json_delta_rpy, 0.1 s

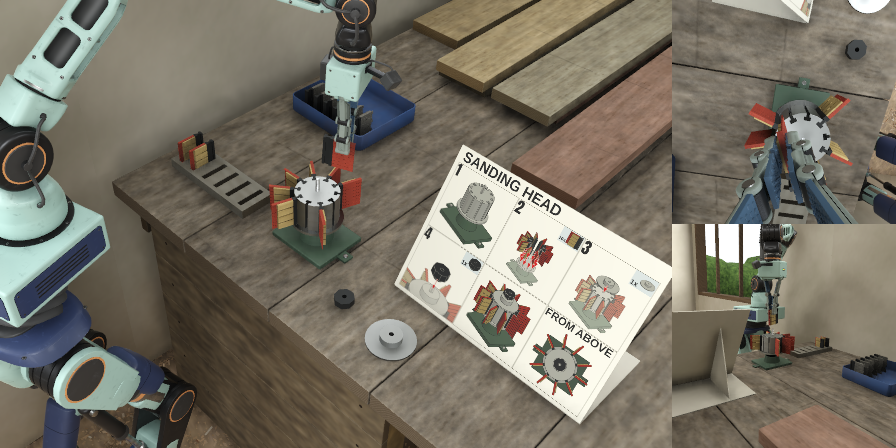R 447 -383 244, -1 3 -100, -98 -18 0, 8. Base. Camera -578 -928 1105, 65 35 -68, 50 -87 3

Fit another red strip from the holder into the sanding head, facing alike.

{"arm": {"position": {"x": -0.7, "y": -8.4, "z": -9.9}, "rotation": {"roll": -0.2, "pitch": 0.0, "yaw": 2.8}, "grip": 0.00}}
